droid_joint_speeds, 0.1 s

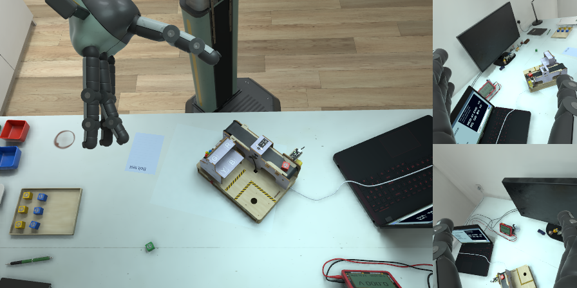R joints 75 131 -60 125 -29 9 -141, 440 -581 690, 93 -4 -36, -17 -92 -36, 126, tips 0 -76 145, 23 101 130, 0 74 147, -23 101 130. L joints 49 48 -33 96 -63 38 114, 558 97 551, 1 -98 -19, -90 7 -42, 126, tips 0 76 145, 23 -74 147, 0 -74 147, -23 -74 147. Torso joints 907. Camera 669 -691 1030, -35 29 -89, 70 71 -4

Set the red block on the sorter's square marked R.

[0.04, -0.01, -0.07, 0.07, 0.01, -0.09, 0.20, 0.00, 0.000, 0.023, -0.001, 0.000, 0.000, 0.000, 0.000, -0.020, 0.000, 0.000, 0.000, 0.000, 0.00, 0.00, 0.00, 0.00, 0.00, 0.00, 0.00, 0.00, 0.000, 0.000, 0.000, 0.000, 0.000, 0.000, 0.000, 0.000, 0.000, 0.000, 0.000, 0.000, 0.000]
